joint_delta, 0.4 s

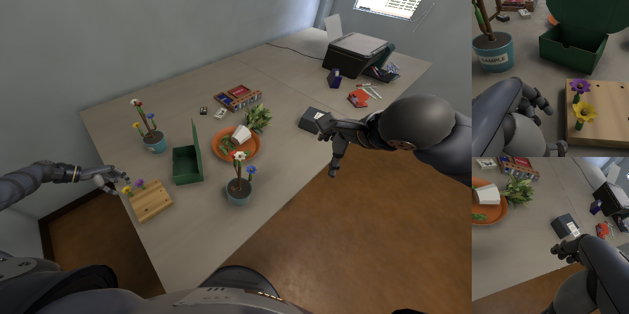R joints 68 55 -55 137 57 -100 69, 441 -192 328, 0 0 -100, 100 0 0, 96, tips 15 -12 123, 21 106 124, 4 106 125, -13 107 122, -28 104 102. L joints 27 71 -57 53 149 -68 -64, 411 498 59, -24 -55 -80, -92 40 0, 24, tips 15 -19 125, 15 -74 126, 6 -43 74, -10 -40 66, -22 -39 59. Torso joints 729. Base. Camera 125 9 683, 61 7 -79, 12 -99 0

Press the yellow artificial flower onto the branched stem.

R501500500500501499500500 L417524550600505570510487t500492500i500510500m500500501r500500500l500500499 B500500500
